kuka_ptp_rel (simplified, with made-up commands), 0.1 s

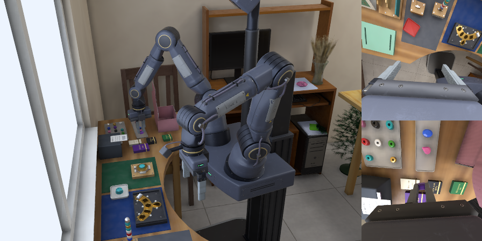R joints 3 26 -38 114 -1 33 52, 347 -413 66, 0 0 -100, -100 -5 0, 17. L joints -13 3 -28 97 -19 76 -11, 376 372 287, 0 0 -100, 0 -100 0, 110. Torso joints 517. Base. Camera 705 1189 972, -30 -83 -47, -93 36 -3

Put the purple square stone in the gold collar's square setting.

R: PTP_REL {A1 -4.74, A2 -0.16, A3 -0.62, A4 1.22, A5 -1.08, A6 0.30, A7 3.84}
R: GRIP(0.4)
